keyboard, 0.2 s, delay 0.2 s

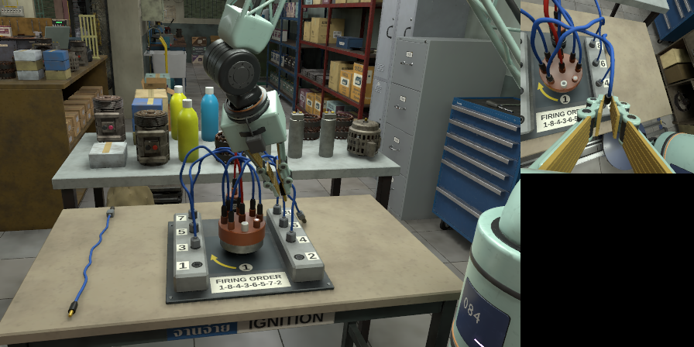R 60 383 948, 33 85 41, 95 -30 -14, 14. Base. Camera 655, 1 35 94, 100 -3 0

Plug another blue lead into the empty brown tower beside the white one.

> a22 f16 w22 i4 e5 j4 x14
